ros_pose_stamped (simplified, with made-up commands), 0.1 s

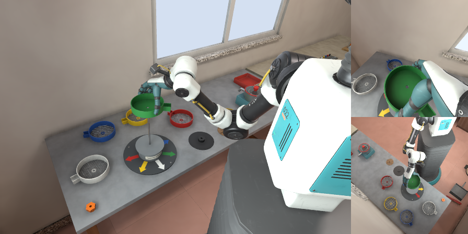R 441 -324 285, 34 25 -91, 59 -81 0, 96, tips 16 -22 117, 21 119 115, 4 116 121, -12 113 118, -28 109 99. Base. Camera 278 368 790, 6 -78 -63, -99 -10 3
pose: {position: {x: 0.4411, y: -0.3239, z: 0.2855}, orientation: {x: -0.928, y: -0.304, z: -0.205, w: 0.067}}
gripper: {position: 0.0960}
thumb: {thumb_x: 0.0155, thumb_y: -0.0225, thumb_z: 0.1174}
index: {index_x: 0.0210, index_y: 0.1187, index_z: 0.1155}
middle: {middle_x: 0.0040, middle_y: 0.1163, middle_z: 0.1208}
ring: {ring_x: -0.0125, ring_y: 0.1128, ring_z: 0.1185}
little: {little_x: -0.0283, little_y: 0.1092, little_z: 0.0988}
base: {forward: 0.0000, left: 0.0000, turn_left: 0.000}

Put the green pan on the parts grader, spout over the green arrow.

pose: {position: {x: 0.4409, y: -0.3235, z: 0.2862}, orientation: {x: -0.928, y: -0.305, z: -0.206, w: 0.067}}
thumb: {thumb_x: 0.0123, thumb_y: -0.0135, thumb_z: 0.1204}
index: {index_x: 0.0207, index_y: 0.1141, index_z: 0.1169}
middle: {middle_x: 0.0049, middle_y: 0.1060, middle_z: 0.1233}
ring: {ring_x: -0.0117, ring_y: 0.1067, ring_z: 0.1205}
little: {little_x: -0.0280, little_y: 0.1098, little_z: 0.0985}
base: {forward: 0.0116, left: 0.0111, turn_left: -0.008}
